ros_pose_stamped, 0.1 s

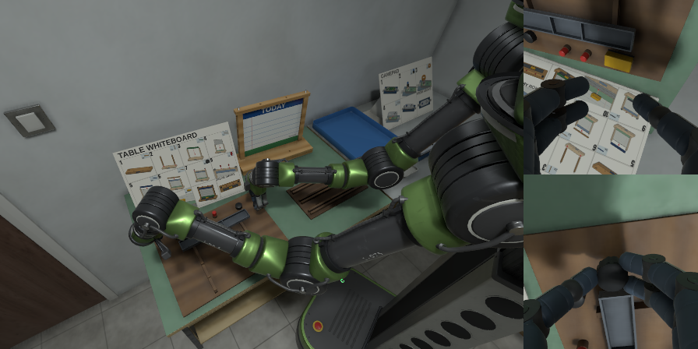R 558 81 67, 0 0 -100, -92 38 0, 18, tips 0 -19 145, 12 16 147, -12 17 146. L 635 402 204, 26 -41 -87, 38 88 -29, 37, tips 0 28 145, 12 -27 146, -12 -27 146. Base. Camera 183 557 874, 40 -55 -73, -80 -60 1
right_pose: {position: {x: 0.5576, y: 0.0813, z: 0.0669}, orientation: {x: 0.556, y: -0.831, z: -0.001, w: 0.001}}
right_gripper: {position: 0.0182}
right_thumb: {thumb_x: 0.0000, thumb_y: -0.0187, thumb_z: 0.1448}
right_index: {index_x: 0.0115, index_y: 0.0158, index_z: 0.1465}
right_middle: {middle_x: -0.0115, middle_y: 0.0174, middle_z: 0.1464}
left_pose: {position: {x: 0.6347, y: 0.4018, z: 0.2036}, orientation: {x: 0.169, y: 0.953, z: -0.183, w: 0.170}}
left_gripper: {position: 0.0375}
left_thumb: {thumb_x: 0.0000, thumb_y: 0.0280, thumb_z: 0.1453}
left_index: {index_x: 0.0115, index_y: -0.0266, index_z: 0.1461}
left_middle: {middle_x: -0.0115, middle_y: -0.0266, middle_z: 0.1461}
base: {forward: 0.0000, left: 0.0000, turn_left: 0.000}

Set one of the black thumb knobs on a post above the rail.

right_pose: {position: {x: 0.5600, y: 0.0774, z: 0.0730}, orientation: {x: 0.556, y: -0.831, z: 0.000, w: 0.001}}
right_gripper: {position: 0.0032}
right_thumb: {thumb_x: 0.0000, thumb_y: -0.0070, thumb_z: 0.1407}
right_index: {index_x: 0.0115, index_y: 0.0058, index_z: 0.1424}
right_middle: {middle_x: -0.0115, middle_y: 0.0072, middle_z: 0.1428}
left_pose: {position: {x: 0.6304, y: 0.4025, z: 0.1993}, orientation: {x: 0.165, y: 0.956, z: -0.176, w: 0.166}}
left_thumb: {thumb_x: 0.0000, thumb_y: 0.0283, thumb_z: 0.1453}
left_index: {index_x: 0.0115, index_y: -0.0269, index_z: 0.1462}
left_middle: {middle_x: -0.0115, middle_y: -0.0269, middle_z: 0.1462}
base: {forward: 0.0000, left: 0.0001, turn_left: 0.001}
